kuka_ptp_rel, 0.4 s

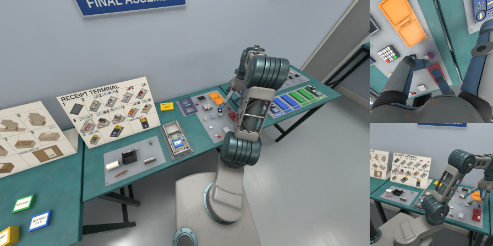R joints 22 -4 25 90 1 66 122, 610 -190 99, -1 -1 -100, -77 -64 1, 12, tips 0 -16 157, 124 0 138, 0 15 157, -123 0 139. Torso joints 515. Base. Camera 13 159 675, 59 -4 -81, -6 -100 0

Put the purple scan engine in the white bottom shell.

PTP_REL {A1 0.80, A2 -1.12, A3 -0.10, A4 -0.25, A5 0.01, A6 0.35, A7 0.31}
GRIP(13.3)
SET_torso({t1 -34.8})
